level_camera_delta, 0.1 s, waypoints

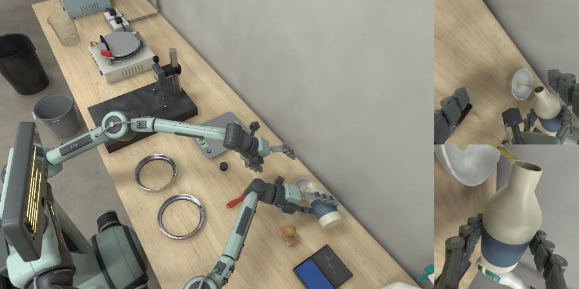R 348 850 387, 94 32 -9, 33 -94 12, 64. L 208 818 534, 66 74 11, 75 -66 -2, 116. Camera 1823, 0 80 60, 100 0 0

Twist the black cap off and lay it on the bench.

R500496500497500499486 L499500501
